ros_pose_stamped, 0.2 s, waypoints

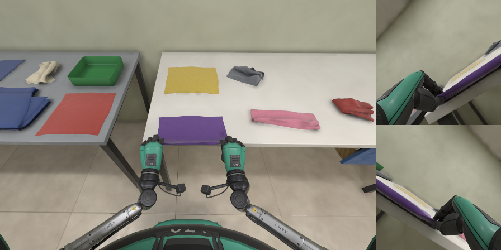R 425 -141 826, 80 0 -60, 60 0 80, 0, tips 16 38 126, 21 51 126, 3 51 127, -13 47 122, -27 49 109. L 430 109 825, 81 0 -59, -59 -1 -81, 0, tips 14 -38 125, 22 -53 126, 4 -52 126, -13 -47 121, -28 -49 109. Base. Head 0 49. Camera 104 0 1359, 61 0 -79, 0 -100 0
right_pose: {position: {x: 0.4254, y: -0.1407, z: 0.8263}, orientation: {x: 0.632, y: 0.631, z: 0.317, w: 0.318}}
right_gripper: {position: 0.0000}
right_thumb: {thumb_x: 0.0156, thumb_y: 0.0376, thumb_z: 0.1257}
right_index: {index_x: 0.0207, index_y: 0.0512, index_z: 0.1259}
right_middle: {middle_x: 0.0025, middle_y: 0.0507, middle_z: 0.1271}
right_ring: {ring_x: -0.0125, ring_y: 0.0471, ring_z: 0.1219}
right_little: {little_x: -0.0271, little_y: 0.0493, little_z: 0.1087}
left_pose: {position: {x: 0.4302, y: 0.1087, z: 0.8253}, orientation: {x: -0.633, y: 0.628, z: -0.320, w: 0.321}}
left_gripper: {position: 0.0000}
left_thumb: {thumb_x: 0.0141, thumb_y: -0.0385, thumb_z: 0.1247}
left_index: {index_x: 0.0215, index_y: -0.0527, index_z: 0.1264}
left_middle: {middle_x: 0.0040, middle_y: -0.0517, middle_z: 0.1265}
left_ring: {ring_x: -0.0129, ring_y: -0.0469, ring_z: 0.1213}
left_little: {little_x: -0.0279, little_y: -0.0488, little_z: 0.1091}
base: {forward: 0.0000, left: 0.0000, turn_left: 0.000}
head: {pan: 0.001, tilt: 0.850}

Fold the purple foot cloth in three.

right_pose: {position: {x: 0.4292, y: -0.1409, z: 0.8370}, orientation: {x: 0.646, y: 0.645, z: 0.289, w: 0.290}}
right_thumb: {thumb_x: 0.0205, thumb_y: 0.0807, thumb_z: 0.1015}
right_index: {index_x: 0.0189, index_y: 0.0280, index_z: 0.1142}
right_middle: {middle_x: 0.0055, middle_y: 0.0354, middle_z: 0.1188}
right_ring: {ring_x: -0.0125, ring_y: 0.0478, ring_z: 0.1219}
right_little: {little_x: -0.0275, little_y: 0.0497, little_z: 0.1092}
left_pose: {position: {x: 0.4350, y: 0.1096, z: 0.8353}, orientation: {x: -0.647, y: 0.642, z: -0.291, w: 0.292}}
left_thumb: {thumb_x: 0.0200, thumb_y: -0.0787, thumb_z: 0.1023}
left_index: {index_x: 0.0182, index_y: -0.0257, index_z: 0.1134}
left_middle: {middle_x: 0.0050, middle_y: -0.0393, middle_z: 0.1196}
left_ring: {ring_x: -0.0129, ring_y: -0.0468, ring_z: 0.1213}
left_little: {little_x: -0.0279, little_y: -0.0496, little_z: 0.1091}
base: {forward: 0.0000, left: 0.0002, turn_left: 0.000}
